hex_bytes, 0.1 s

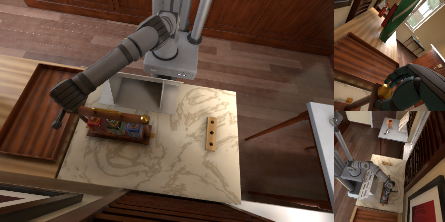R -311 549 235, 0 100 0, -84 0 54, 35, tips 13 16 105, 20 63 105, 5 63 106. Base. Camera 802, 7 92 39, 100 -8 0

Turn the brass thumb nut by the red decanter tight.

800800800800800600919800800800800800800800800800800800800
